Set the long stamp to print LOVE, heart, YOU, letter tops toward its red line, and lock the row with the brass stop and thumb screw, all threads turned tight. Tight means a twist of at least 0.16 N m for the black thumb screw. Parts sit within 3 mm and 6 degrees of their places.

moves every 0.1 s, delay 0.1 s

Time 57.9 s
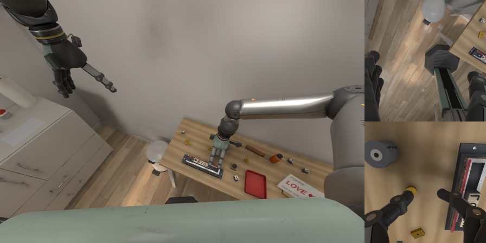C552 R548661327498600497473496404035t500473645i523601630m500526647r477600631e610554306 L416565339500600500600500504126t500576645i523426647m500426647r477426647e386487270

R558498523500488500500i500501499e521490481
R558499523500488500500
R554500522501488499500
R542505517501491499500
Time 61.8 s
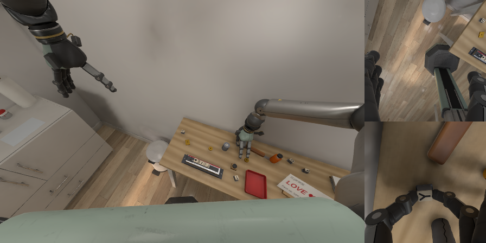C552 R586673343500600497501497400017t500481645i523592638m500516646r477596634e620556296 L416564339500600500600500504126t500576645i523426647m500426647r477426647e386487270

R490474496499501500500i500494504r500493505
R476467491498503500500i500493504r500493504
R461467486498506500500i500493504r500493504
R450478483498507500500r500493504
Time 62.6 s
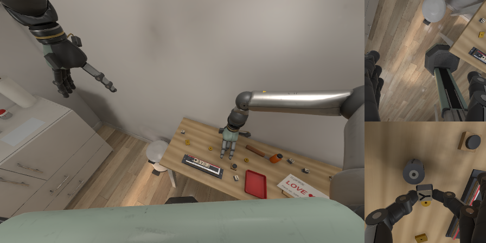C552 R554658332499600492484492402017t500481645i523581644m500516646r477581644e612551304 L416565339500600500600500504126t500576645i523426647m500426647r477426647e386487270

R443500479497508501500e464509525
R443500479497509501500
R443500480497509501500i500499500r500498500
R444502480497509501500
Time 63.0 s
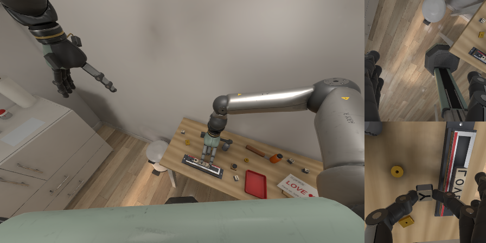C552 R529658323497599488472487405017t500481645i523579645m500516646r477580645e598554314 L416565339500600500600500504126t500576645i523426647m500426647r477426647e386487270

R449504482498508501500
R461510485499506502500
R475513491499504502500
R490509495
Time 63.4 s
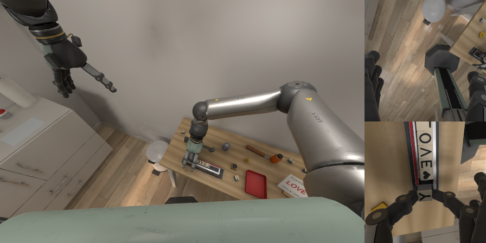C552 R509661316494599485462484409017t500481645i523578645m500516646r477578645e582560321 L416565339500600500600500504126t500576645i523426647m500426647r477426647e387487270

hold
R501500499
hold
hold
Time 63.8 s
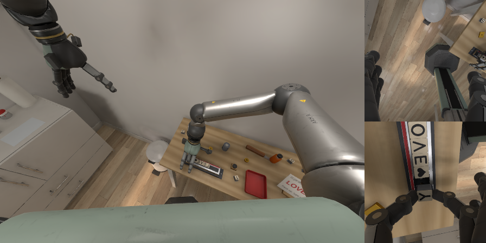C552 R507663316493599485461483409017t500481645i523578645m500516646r477578645e579563321 L416565339500600500600500504126t500576645i523426647m500426647r477426647e386487270

hold
R501499500
R502499500
hold
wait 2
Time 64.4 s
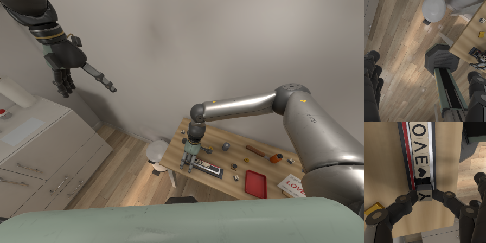C552 R508663316493599485461483409017t500481645i523578645m500516646r477578645e580563321 L416565339500600500600500504126t500576645i523426647m500426647r477426647e386487270

R502502499497500501500
R503505500495500502500
R502506500e502502499
R502505499e500500500
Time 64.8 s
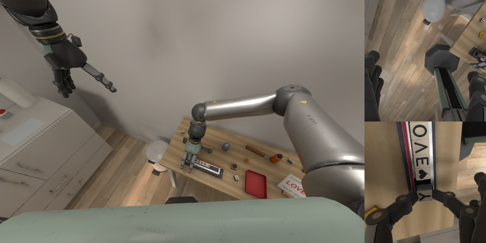C552 R508665316491598481462479410017t500481645i523578645m500516646r477578645e581564321 L416565339500600500600500504126t500576645i523426647m500426647r477426647e386487270

R502502499499500500500
R502500500500500500500
R501501499505500498500
R500502497509500496500
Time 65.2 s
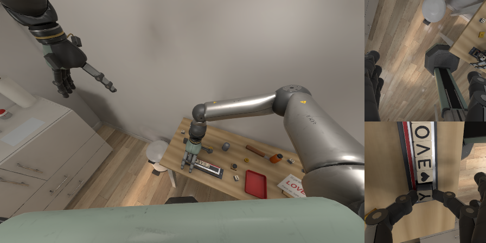C552 R509666316492598481462479410017t500481645i523578645m500516646r477578645e581564321 L416565339500600500600500504126t500576645i523426647m500426647r477426647e386487270

R500504495511500495500
R500504495511500495500
R502502496508500497500
R505501496
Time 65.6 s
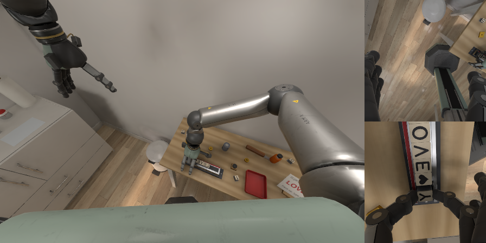C552 R508667315499600496461496408017t500481645i523578645m500516646r477578645e576564322 L416565339500600500600500504126t500576645i523426647m500426647r477426647e386487270

R509501495
R512501494
R513501494
R513500494
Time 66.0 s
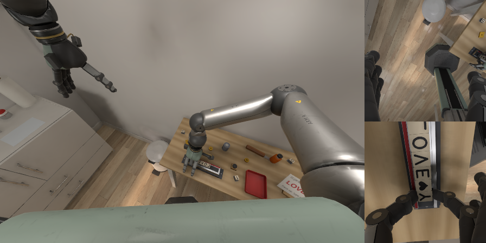C552 R512667314499600498461497408017t500481645i523578645m500516646r477578645e578564321 L416565339500600500600500504126t500576645i523426647m500426647r477426647e386487270

R508500495
hold
hold
R501500499t500506498m500491497
R501499499t500503499m500496499
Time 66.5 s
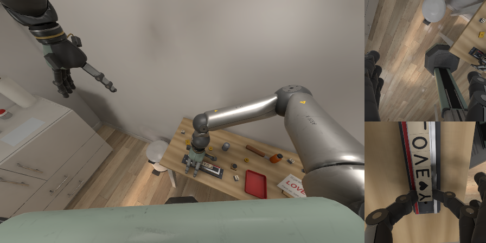C552 R514667313499600498461497408017t500481645i523578645m500516646r477578645e581564321 L416565339500600500600500504126t500576645i523426647m500426647r477426647e386487270

Rt500499500m500500501
R501498499m500501500
Rt500499500
R501496499t500499500m500501499
R503486499500501500500t500498500i500503499m500502500r500503499
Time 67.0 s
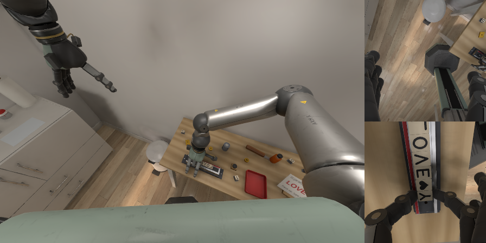C552 R515667312499600497461497408020t500480645i523578645m500518647r477578645e581563320 L416565339500600500600500504126t500576645i523426647m500426647r477426647e386487270

R508475499500503500500t500494500i500507497m500506500r500507497
R526472500500511500500t500493500i500514492m500507500r500515492e528479492
R545474500501519500500i500514492r500516490
R558484500501523500500i500513491r500516490
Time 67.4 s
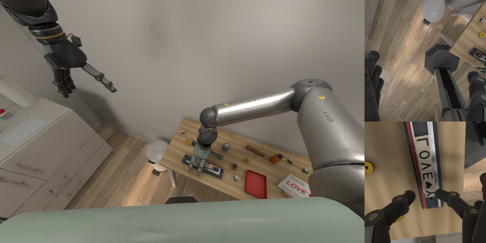C552 R523657313499600498450497413031t500475645i523587641m500524647r477587640e588557319 L416565339500600500600500504126t500576645i523426647m500426647r477426647e387487269

R564495500501525500500i500512491
R565500500501526500500m500501500r500507494
R564500499500526500500i500506495r500504497e552495451
R563499499500526500500e547494447
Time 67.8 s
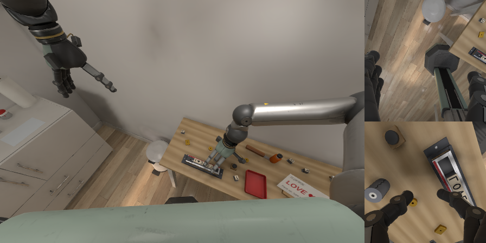C552 R550654313498600500421498439035t500473645i523600631m500526647r477600631e614554302 L416564339500600500600500504126t500576645i523426647m500426647r477426647e386487270

R563499500501526499500e540496446
R564500500501526499500e533496446
R563500500501525499500
R563499500501526499500
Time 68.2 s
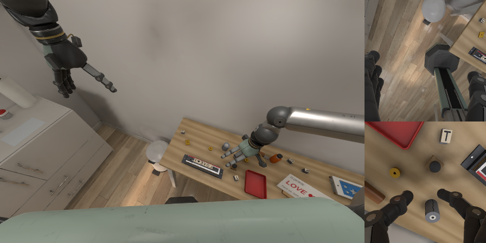C552 R578655314498600501403499474035t500472645i523602630m500526647r477602629e632552277 L416565339500600500600500504126t500576645i523426647m500426647r477426647e386487270

R562499500500526499500
R563499500500526499500
R563499500500526498500
R563499500500526498500
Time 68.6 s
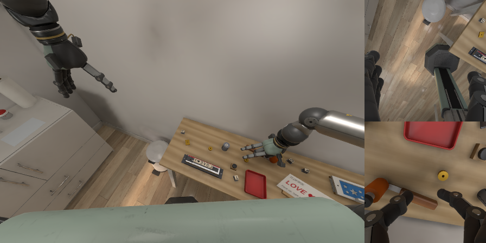C552 R606654314500600502401500514036t500472645i523602629m500526647r477602629e639552257 L416565339500600500600500504126t500576645i523426647m500426647r477426647e386487270

R562500500501525499500
R561499500501525499500
R561500500500526498500
R559507500500525498500
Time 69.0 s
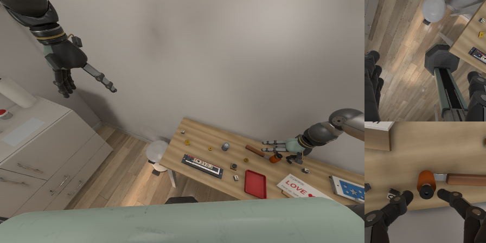C552 R634655314502600502414501551036t500472645i523602629m500526647r477602629e641552247 L416565339500600500600500504126t500576645i523426647m500426647r477426647e386487270

R553515500500522499500
R539519500500516499500
R524519500501510498500
R509511500501504498500
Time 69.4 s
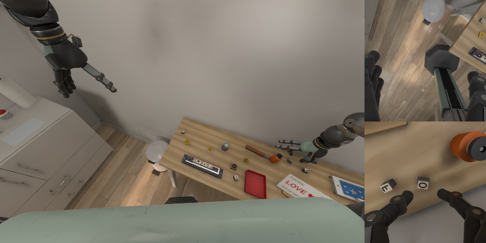C552 R655662315503600500433502574036t500472645i523602629m500526647r477602629e640553250 L416565339500600500600500504126t500576645i523426647m500426647r477426647e385487270

hold
hold
R499499499500500500500
hold
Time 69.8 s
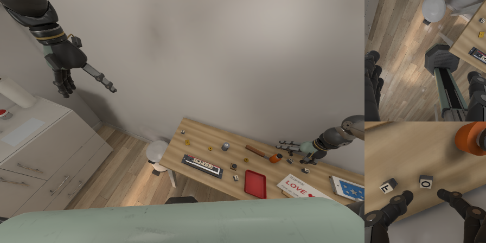C552 R656664315504600501435502576036t500472645i523602629m500526647r477602629e640553252 L416565339500600500600500504126t500576645i523426647m500426647r477426647e385487270

hold
hold
hold
R498498499
R497497499
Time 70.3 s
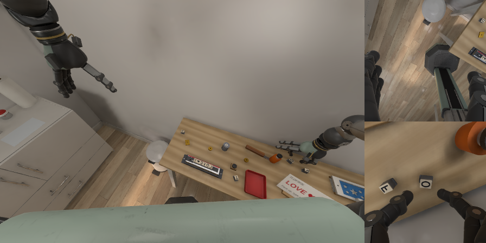C552 R656664315504600500435502576036t500472645i523602629m500526647r477602629e640553252 L416565339500600500600500504126t500576645i523426647m500426647r477426647e385487270

hold
hold
hold
R500511499t500501500m500499500
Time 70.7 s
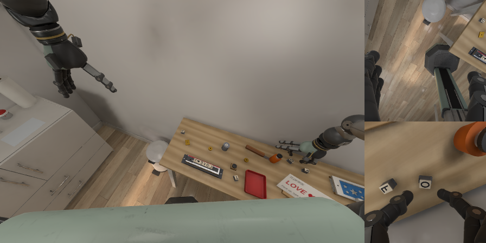C552 R656664315504600501435502576036t500472645i523602629m500526647r477602629e640553252 L416565339500600500600500504126t500576645i523426647m500426647r477426647e385487270

R501521500t500504499i500499501m500494499r500499501
R501520500t500502500i500500499m500499500r500500499
R500513500t500503499i500500499m500497499
R499508498t500501500i500501499m500501500
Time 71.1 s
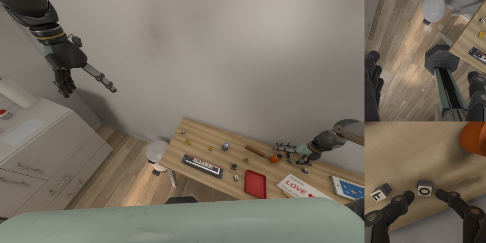C552 R656672315504600500435502576031t500474645i523601630m500523646r477602630e639555256 L416565339500600500600500504126t500576645i523426647m500426647r477426647e385487270

R499504498r500502498
R499501499r500502498
hold
hold
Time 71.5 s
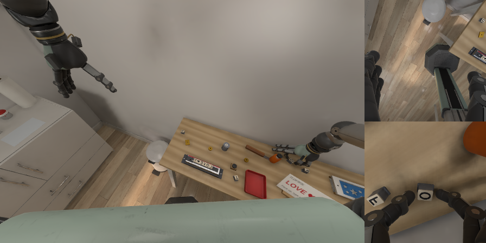C552 R656674315504600500435502576030t500475645i523603629m500523646r477598633e639556257 L416565339500600500600500504126t500576645i523426647m500426647r477426647e385487270

Rr500502498
Rt500501500m500499500r500505496
Rt500505500m500496500
Rt500508500m500492500
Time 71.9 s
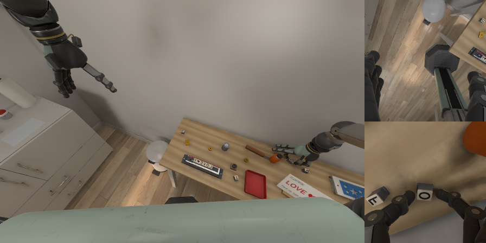C552 R656674315504600500435502576030t500476645i523603629m500523646r477598633e639556257 L416565339500600500600500504126t500576645i523426647m500426647r477426647e385487270

Rt500505500m500490500
Rt500505500m500496500
Rt500501500m500499500
Rt500505499i500497503m500495498r500499500
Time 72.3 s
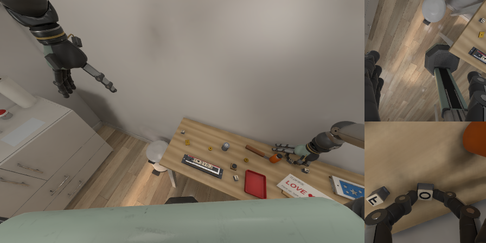C552 R656674315504600500435502576019t500480645i523603629m500518647r477601630e639556257 L416565339500600500600500504126t500576645i523426647m500426647r477426647e385487270

Rt500506497i500494505m500491496r500496504
Rr500493506
Rt500507498i500494505m500490497r500493505
R499495499i500494505r500493505
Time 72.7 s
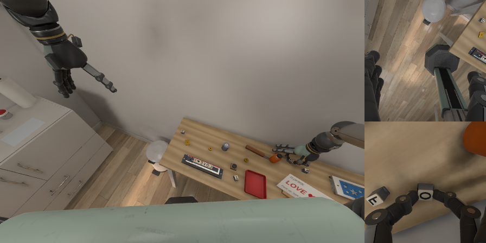C552 R656674315504600500435502576018t500481644i523597634m500517646r477596635e639556257 L416565339500600500600500504126t500576645i523426647m500426647r477426647e385487270

R499483499i500493505
R499469499i500493505r500493504
R496454498500499500500
R489447498500496500500i500494504r500494504
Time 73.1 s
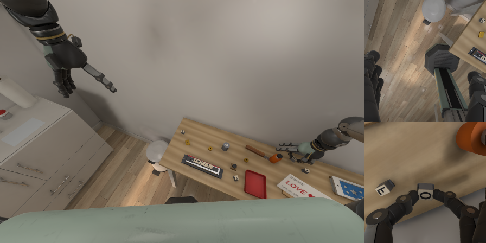C552 R656664315504600501434502575018t500482645i523590639m500517646r477588640e640554253 L416565339500600500600500504126t500576645i523426647m500426647r477426647e385487270

R470460499501487501500i500495503r500494503
R450478499501479501500
R439491500500475501500r500498501
R436497500500473501500i500498501r500497501
